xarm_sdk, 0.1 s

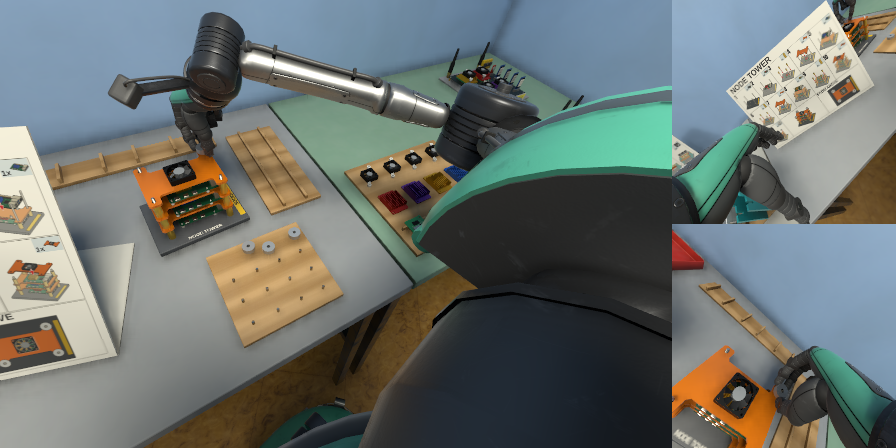R 565 -239 117, 2 -1 -100, 99 -10 2, 12, tips 10 33 123, 24 59 125, 6 61 125, -10 40 62, -21 39 56. L 382 371 213, 0 0 -100, -88 48 0, 96, tips 15 12 123, 21 -106 124, 4 -106 125, -13 -107 122, -28 -104 102. Base. Head -46 46. Camera 111 -58 483, 39 -50 -78, -71 -70 9
right.set_servo_cartesian([564.9, -239.0, 117.0, 178.8, 0.2, 84.2])
right.set_gripper_position(108)
right.move_thumb(10.1, 32.9, 123.4)
right.move_index(24.0, 59.3, 124.7)
right.move_middle(6.1, 60.9, 124.9)
right.move_ring(-9.8, 40.2, 62.1)
right.move_little(-20.7, 39.1, 56.1)
left.set_servo_cartesian([382.4, 371.4, 213.4, 179.8, 0.0, -118.4])
left.set_gripper_position(850)
left.move_thumb(15.1, 12.0, 123.1)
left.move_index(21.1, -105.7, 124.2)
left.move_middle(4.0, -106.2, 125.3)
left.move_ring(-12.5, -106.9, 121.5)
left.move_little(-28.1, -104.4, 102.2)
base.move(0.0, 0.0, 0.0)
head.move(-45.8, 46.1)

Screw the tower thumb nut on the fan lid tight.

right.set_servo_cartesian([566.5, -236.3, 115.7, 178.8, 0.2, 65.2])
right.set_gripper_position(1)
right.move_thumb(19.1, 56.9, 114.4)
right.move_index(22.0, 48.3, 120.7)
right.move_middle(5.9, 48.3, 119.5)
right.move_ring(-9.8, 40.2, 59.1)
right.move_little(-20.2, 39.9, 54.6)
left.set_servo_cartesian([382.9, 371.6, 213.4, 179.8, 0.0, -118.4])
base.move(0.1, 0.1, 0.0)
